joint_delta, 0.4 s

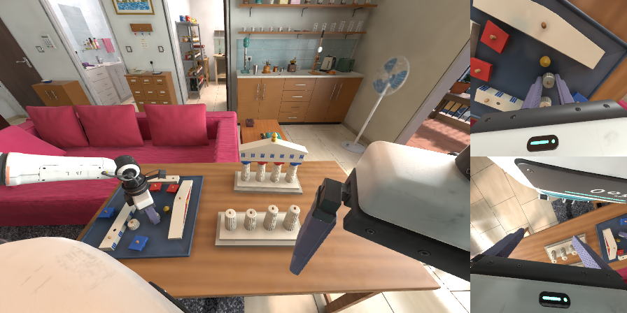R joints 115 23 -71 122 -54 101 -74, 248 -61 374, 0 0 -100, 1 100 0, 128. L joints 55 95 -87 111 -99 59 -4, 295 487 26, 0 0 -100, -39 -92 0, 33. Torso joints 391. Base. Camera 146 42 594, 69 38 -61, 48 -88 0

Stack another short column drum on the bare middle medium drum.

L527522550546523573515487 B500500500
